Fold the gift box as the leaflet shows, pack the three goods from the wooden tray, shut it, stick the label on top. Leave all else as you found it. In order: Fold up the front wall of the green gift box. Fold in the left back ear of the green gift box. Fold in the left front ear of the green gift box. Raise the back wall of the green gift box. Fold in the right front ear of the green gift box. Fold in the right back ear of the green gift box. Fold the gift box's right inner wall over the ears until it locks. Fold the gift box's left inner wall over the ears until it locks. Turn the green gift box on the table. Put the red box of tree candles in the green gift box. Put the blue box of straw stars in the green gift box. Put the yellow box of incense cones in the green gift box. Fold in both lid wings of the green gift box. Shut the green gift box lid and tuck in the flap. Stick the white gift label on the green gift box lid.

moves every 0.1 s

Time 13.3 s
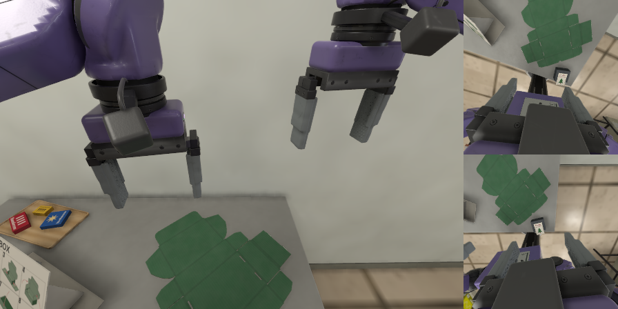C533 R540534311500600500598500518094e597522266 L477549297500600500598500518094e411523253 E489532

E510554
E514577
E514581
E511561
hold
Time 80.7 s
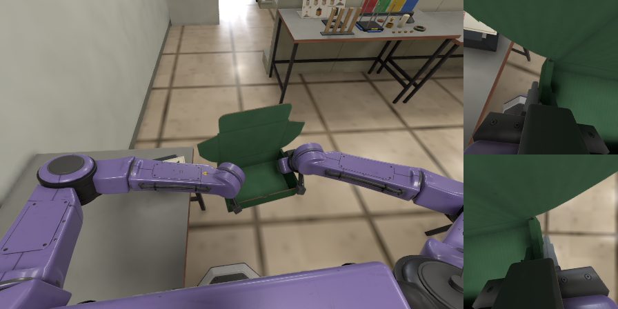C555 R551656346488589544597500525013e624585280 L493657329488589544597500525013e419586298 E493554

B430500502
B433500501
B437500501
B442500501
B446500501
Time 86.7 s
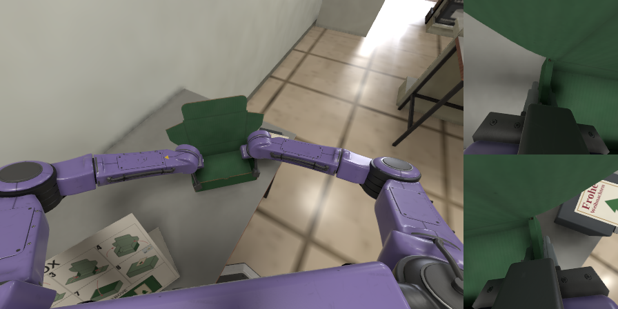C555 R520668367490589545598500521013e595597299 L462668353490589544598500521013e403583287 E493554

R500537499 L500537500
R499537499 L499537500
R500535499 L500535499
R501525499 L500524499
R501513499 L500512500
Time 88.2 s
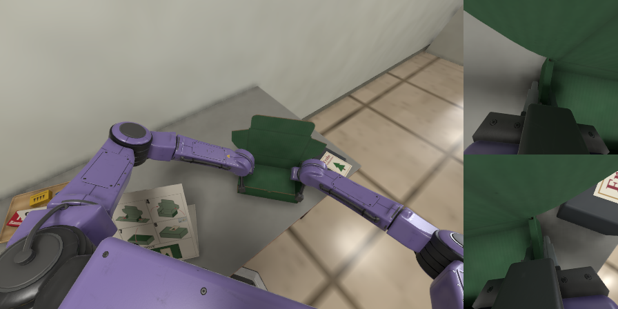C554 R582681343512590542597500474013e613603251 L523682357511590542597500474013e446590325 E520554

E590500
L500503501 E555500
hold
hold
hold
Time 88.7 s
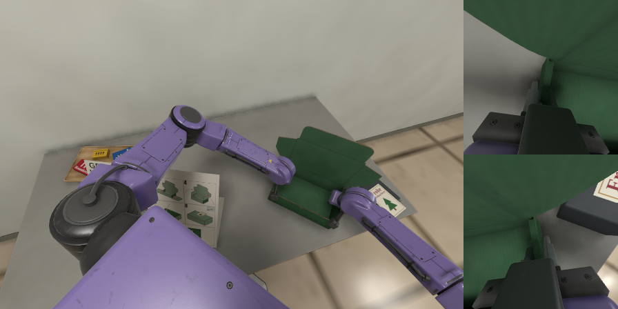C554 R608681320522590538587500451013e616603223 L555682348521590538587500451013e471590336 E535554

hold
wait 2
R500501501502500499519 L500501501502501499519
R500496500501500500500 L500495501501501499500
R499477497496500502500e505491498 L499476499497500502500e492489505
R499455495491500505500e509481501 L498454498491499505500e490477507
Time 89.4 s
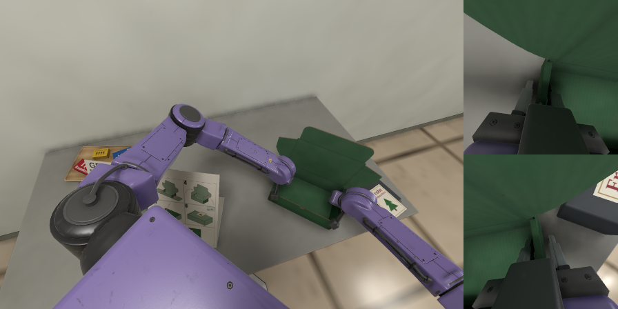C555 R607680319521590537587500451032e616602222 L554680347521590537587500451032e470588336 E535554

R497438493487500507500e510473504 L496437496487499507500e490467509
R497437490485498508500e510471506 L492433497486499508532e489464508
R503451487487493508500e509476501 L477436506489495506500e477465508
R511468484490488507500e509483493 L461441516494490504500e462467507
R517482482492485506500e508491486 L447446524498485502500e449469505
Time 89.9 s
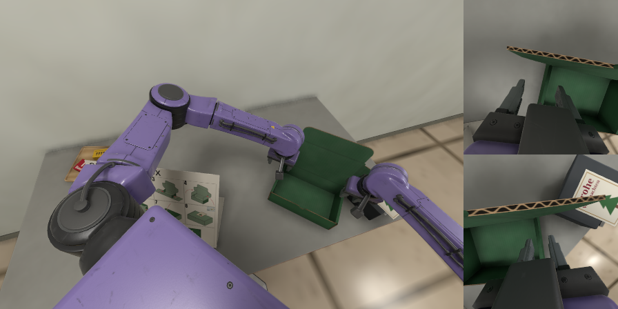C555 R608658315510597522590501456032e620592222 L548654349511597523590500456064e462575340 E535554

R519488481494483506500e508493485 L440450527500483501500e443473501
R520490480495482506500e507494485 L435456527500483501500e440478496
R521491480495482506500e506494486 L431463526500483501500e438483490
R521492480495482505500e505495487 L427473523501483501500e436490485
R521493480495482505500e504496489 L423482521501483501500e435496480
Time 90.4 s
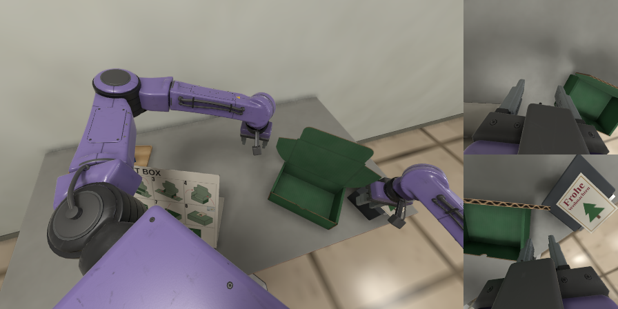C555 R616654306496599514598506481032e623590215 L520636360505597526598500479064e436566338 E535554

R520492480495482505500 L419490519501483501500e435503474
R519492481495483505500 L416496518501483501500
R513495486497488504500 L414500516501482501500
L414501516501482501500
L415500516501483501500
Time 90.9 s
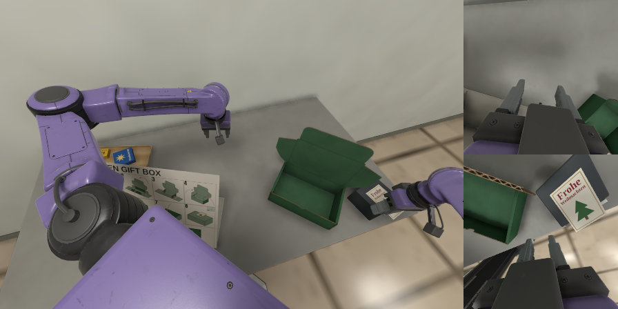C555 R623651299488599507599512502032e624588212 L486634368498596528600501504064e409568324 E535554

L415500515501483502500
L414500515501483502500
L414501515501483501500
L415502514501483501500
L416503513501483501500
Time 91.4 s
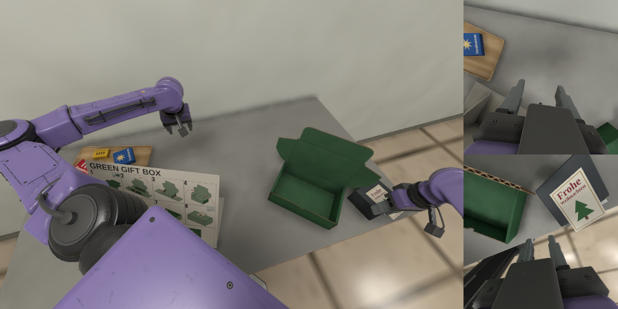C555 R623651299487599507599512502032e624588212 L449634375490596528596501529064e392574305 E535554

L418506509501483501500
L420508506501483501500
L423512501501483501500
L425516497501484501500
L428520493501485501500
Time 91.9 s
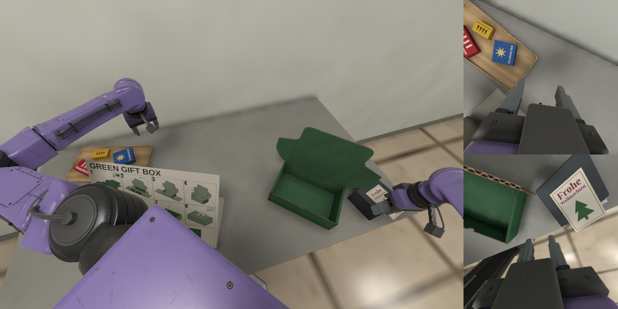C555 R623651299488599507599512502032e624588212 L416638378483595526586501551064e386578290 E535554

L430523489501485501500
L432525486501485501500
L434527484501485501500
L435527484501486501500
L435527484501486501500
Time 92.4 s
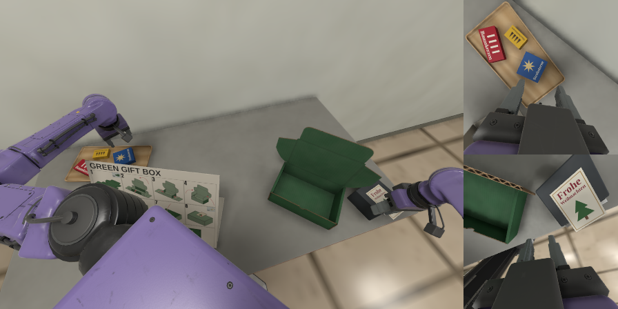C555 R623651299488599507599512502032e624588212 L386649372477595522572501569064e383581279 E535554

L434528483501486501500
L434528483501485500500
L434528483501485500500
L435527483501485501500e502510500
L435527483501486501500
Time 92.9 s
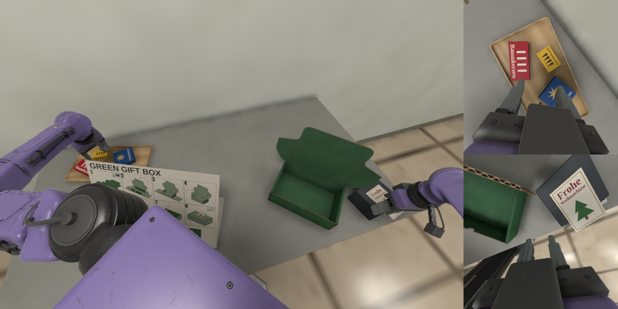C555 R623651299488599507599512502032e624588212 L357661365473595518556501583064e384583276 E535554

L439526484501487501500
L457518489501491501500
L478509495501495501500
R501500500
hold
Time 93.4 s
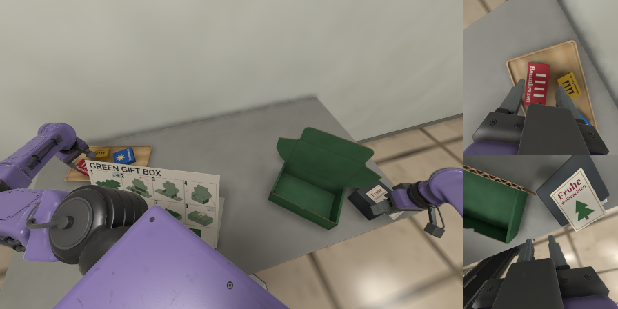C555 R623651299488599507599512502032e625588212 L341668361470594515545500589064e385586279 E535554

hold
hold
hold
R499499499
L501500501
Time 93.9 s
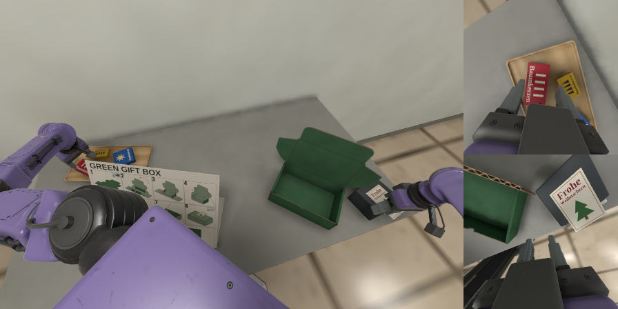C555 R623651299488599507599512502032e624588212 L341668361469594515545500589064e385586279 E535554

R500499498
hold
hold
hold
L497514497500497500500
R500500500 L495528495500495500500e504511509
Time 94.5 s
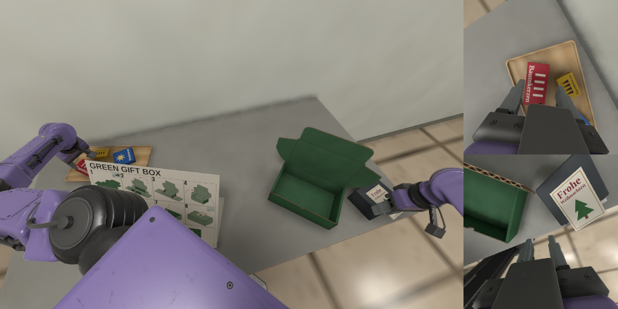C555 R623651299488599507599512502032e624588212 L341669361469594515544500590064e385586280 E535554

L495535495500495500500
L497532498
L499520499
hold
hold
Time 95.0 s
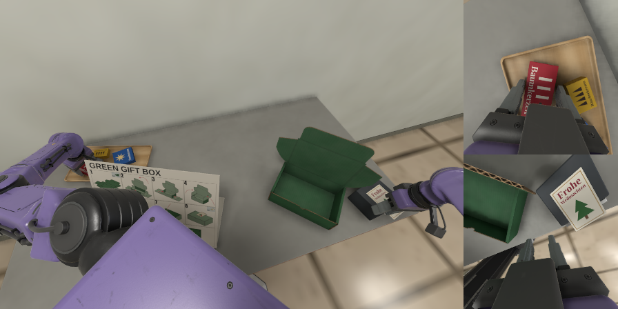C555 R623650299488599507599512502032e625588212 L340680360469594513540500592064e387590284 E535554

L500500499500500500497
hold
L500500500500500500497
hold
L500500500500500500497
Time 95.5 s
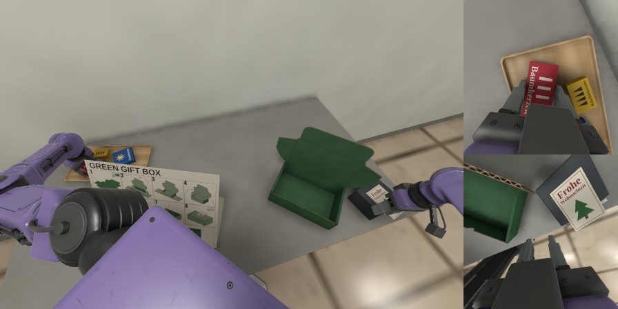C555 R623650299488599507599512502032e625588212 L340680360469594514540500592058e387590284 E535554

hold
L500500500500500500497
hold
hold
L500500500500500500496
L500500500500500500508
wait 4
L500479500e497493489
L501458500e493486483
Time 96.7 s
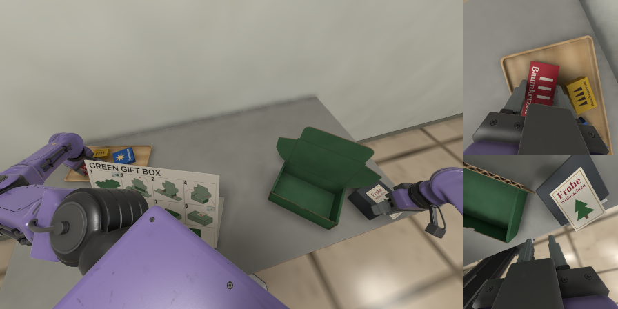C555 R623650299488599507599512502032e625588212 L340679360469594513540500592055e386590283 E535554

L506444501500501500500e492481477
L515443503500503500500e493482479
L531451508500506500500
L547460513500509500500
L561469517500512500500
